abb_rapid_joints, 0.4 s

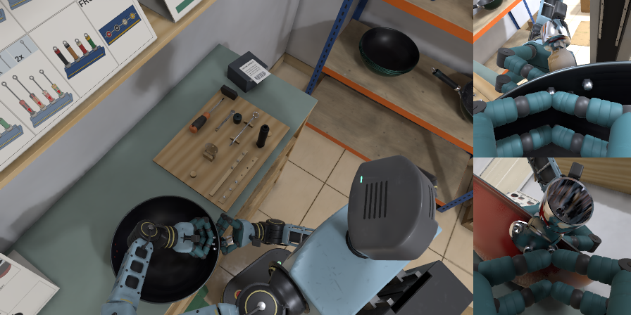R joints -22 -7 -35 88 125 -43 -92, 310 175 65, 44 84 32, 59 -54 60, 0, tips 19 -8 108, 19 7 108, -19 6 110, -19 -7 113. L joints 83 75 -114 112 -42 63 143, 305 183 62, -36 -74 -58, -76 59 -28, 0, tips 19 6 109, 19 -7 109, -19 -6 108, -19 6 108. Torso joints 725. Base. Camera 105 348 1090, 32 -34 -88, -60 -80 9
T_ROB_R: MoveAbsJ [-22.0,-6.5,-35.1,88.0,124.8,-43.3,-91.6], vmax, fine, tool0;
T_ROB_R: g_MoveTo 0.0;
T_ROB_R: Set_thumb [18.6,-8.1,108.1];
T_ROB_R: Set_index [18.6,7.3,108.4];
T_ROB_R: Set_middle [-18.6,5.6,110.3];
T_ROB_R: Set_ring [-18.6,-7.0,113.4];
T_ROB_L: MoveAbsJ [82.8,75.1,-114.4,111.5,-42.0,63.0,143.4], vmax, fine, tool0;
T_ROB_L: g_MoveTo 0.0;
T_ROB_L: Set_thumb [18.6,6.4,108.8];
T_ROB_L: Set_index [18.6,-7.3,109.1];
T_ROB_L: Set_middle [-18.6,-5.8,108.4];
T_ROB_L: Set_ring [-18.6,5.7,108.2];
Set_torso [725.3];
Set_base [0.0,0.0,0.0];

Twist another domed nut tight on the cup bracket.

T_ROB_R: MoveAbsJ [-22.0,-6.6,-35.1,88.1,124.7,-43.2,-91.6], vmax, fine, tool0;
T_ROB_R: Set_thumb [18.6,-5.8,107.2];
T_ROB_R: Set_index [18.6,2.4,105.0];
T_ROB_R: Set_middle [-18.6,3.6,109.0];
T_ROB_R: Set_ring [-18.6,-4.7,112.3];
T_ROB_L: MoveAbsJ [71.9,80.7,-106.6,113.5,-31.4,56.0,74.3], vmax, fine, tool0;
T_ROB_L: Set_thumb [18.6,1.8,105.9];
T_ROB_L: Set_index [18.6,0.1,104.3];
T_ROB_L: Set_middle [-18.6,1.0,104.4];
T_ROB_L: Set_ring [-18.6,0.4,104.5];
Set_base [0.0,-0.1,0.0];
